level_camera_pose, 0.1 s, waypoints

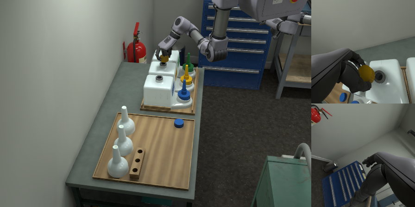R 695 905 1821, 10 77 63, -54 -49 68, 96, tips 15 -12 123, 26 105 124, 5 106 125, -16 106 122, -40 102 103. L 38 978 1630, 0 100 0, 90 0 43, 46, tips 15 -16 125, 23 -77 125, 5 -77 125, -12 -43 55, -28 -40 51. Base. Camera 1234, -1 63 77, 100 1 0
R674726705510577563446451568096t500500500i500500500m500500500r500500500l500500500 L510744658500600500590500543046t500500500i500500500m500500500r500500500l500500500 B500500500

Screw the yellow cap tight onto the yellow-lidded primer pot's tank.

R674726705510576564447450569096 L509748663500600500590500543031t501486498i499507499m500508498
